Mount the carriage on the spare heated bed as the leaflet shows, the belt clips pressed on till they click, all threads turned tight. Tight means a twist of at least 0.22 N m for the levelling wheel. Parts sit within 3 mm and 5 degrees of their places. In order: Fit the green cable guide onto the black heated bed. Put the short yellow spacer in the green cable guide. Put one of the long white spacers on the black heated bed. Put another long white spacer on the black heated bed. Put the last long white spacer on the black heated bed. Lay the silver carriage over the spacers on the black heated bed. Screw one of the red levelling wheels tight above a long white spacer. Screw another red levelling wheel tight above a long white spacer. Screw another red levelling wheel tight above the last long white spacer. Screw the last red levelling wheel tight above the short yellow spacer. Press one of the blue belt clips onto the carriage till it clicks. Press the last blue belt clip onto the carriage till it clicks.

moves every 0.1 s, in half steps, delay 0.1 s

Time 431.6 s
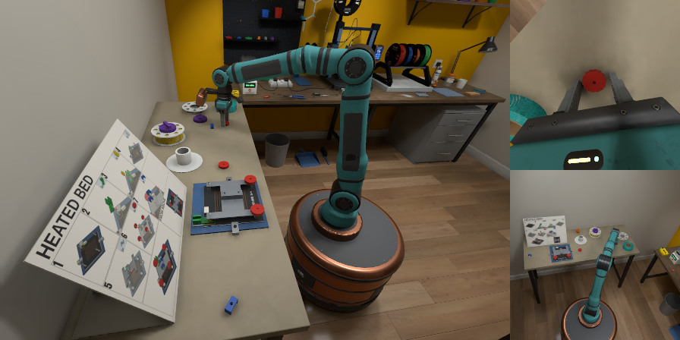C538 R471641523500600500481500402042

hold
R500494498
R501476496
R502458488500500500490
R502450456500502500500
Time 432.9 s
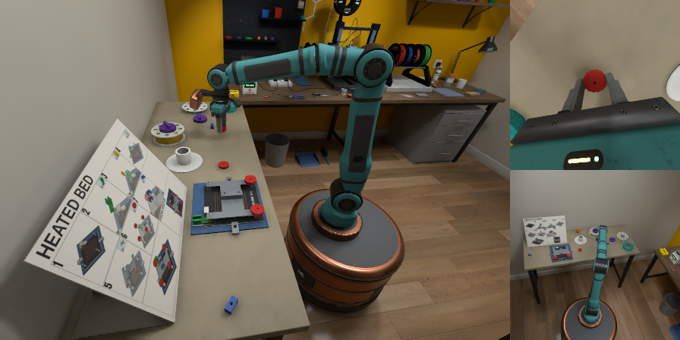C538 R471631487500600500474500403040

R498488336498510500500
R500488337498510500500
R498488336498510500500
R500488337498510502500
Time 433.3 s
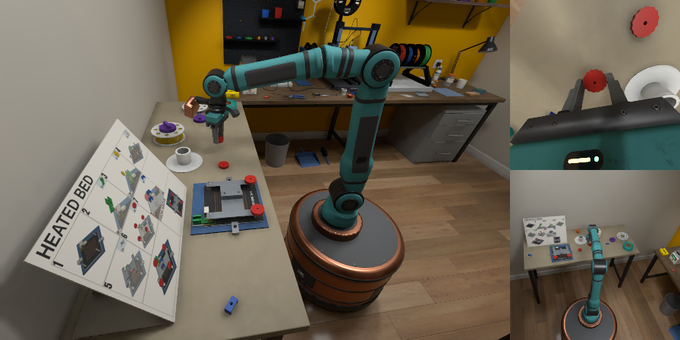C538 R471629460500600500469501405040

R498488336498510502500
R498486336498508500500
R497486338498508500500
R497488340498508500500
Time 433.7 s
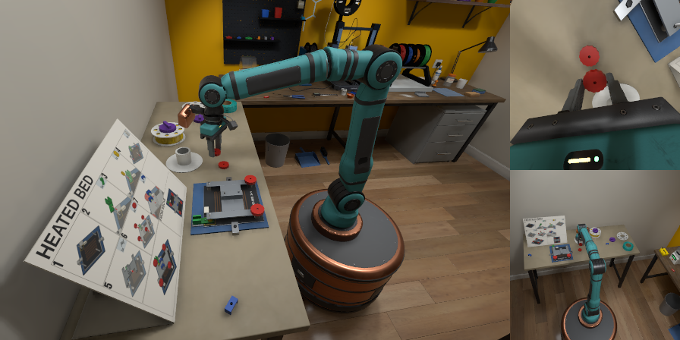C538 R470627433500600500463500407040

R498488346498508500500
R500494367500508500500
R498500391
R499512429498504500500
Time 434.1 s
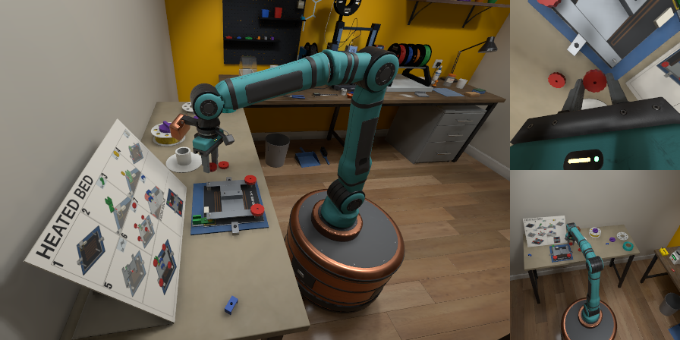C538 R470626408500600501459500409040

R501520464
R502520488
hold
hold
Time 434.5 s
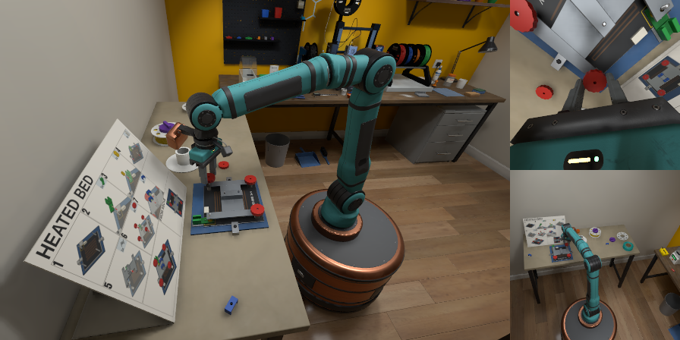C538 R470628399500600500458500409040

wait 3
R502498502
R501498504
hold
hold
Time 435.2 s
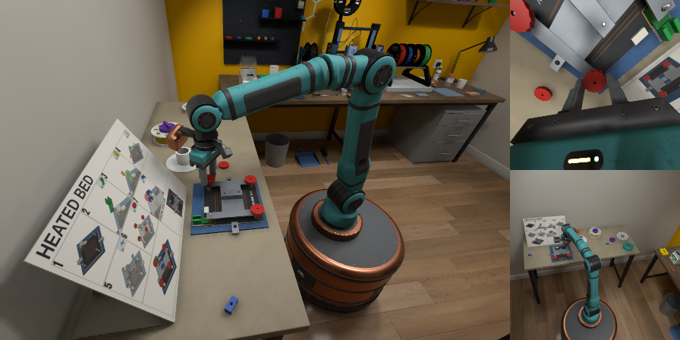C538 R470630399500600500458500409040

hold
R504496503
hold
hold
R502498502
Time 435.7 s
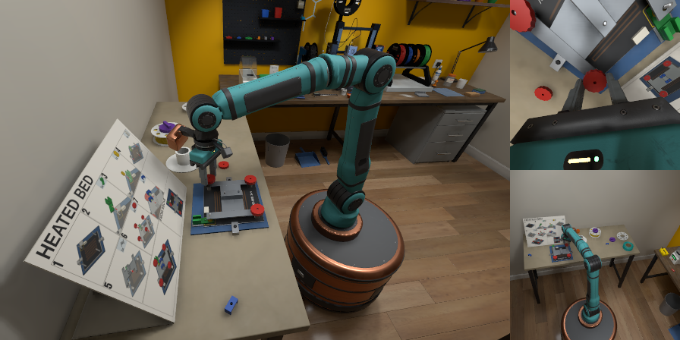C538 R470629399500600500458500409040

R502502502
R502504502
R502506500
R502506500
R502508500
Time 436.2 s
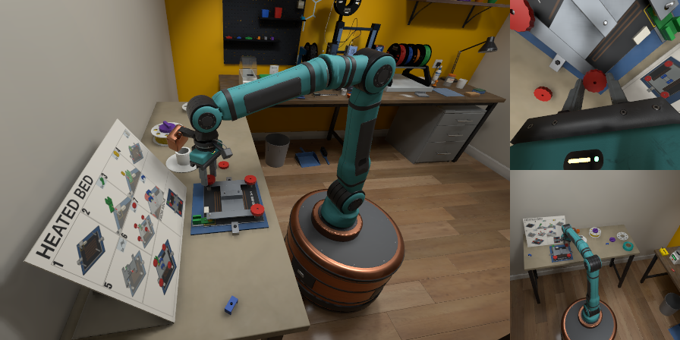C538 R470630399500600500458500409040

R502508502
R502508502
R502506502
hold
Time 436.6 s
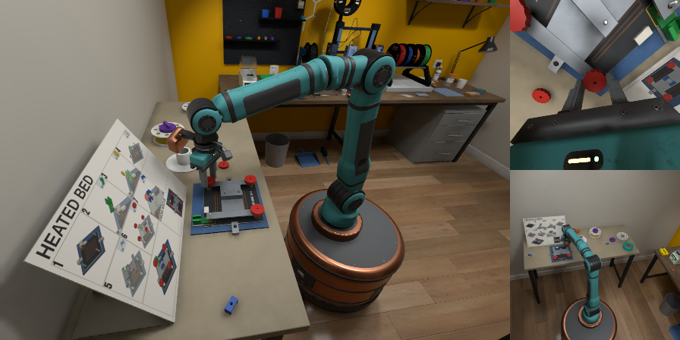C538 R470632399500600500458500409040

R502496502
hold
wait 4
R504496503502532500506
R504496503502564500500
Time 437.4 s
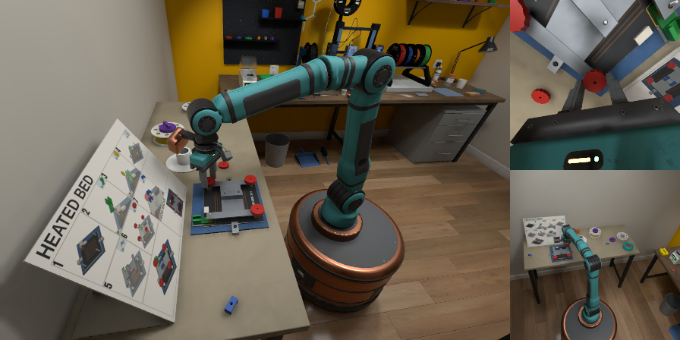C538 R470632399500600500457500410040

R504496503502594500500
R504496503500606500500
R504496503500612500500
R502496502500614500500
